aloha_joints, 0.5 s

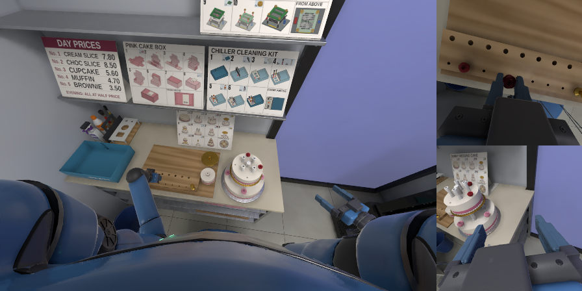R joints 78 -1 107 70 -111 -80, 331 -464 292, 81 42 -40, 46 -89 1, 94. L joints 34 -6 102 12 -79 -36, 422 395 111, 34 0 -94, -3 -100 -1, 24. Torso joints 845. Base. Camera 102 5 940, 58 4 -82, 7 -100 0
[0.597, -0.099, 1.775, 0.202, -1.387, -0.636, 0.25, 1.369, -0.009, 1.873, 1.225, -1.930, -1.404, 1.00, 0.845, 0.000, 0.000, 0.000]

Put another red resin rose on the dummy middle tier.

[0.334, -0.144, 1.968, 0.200, -1.536, -0.599, 0.00, 1.369, -0.009, 1.873, 1.225, -1.930, -1.404, 1.00, 0.845, 0.000, 0.000, 0.000]
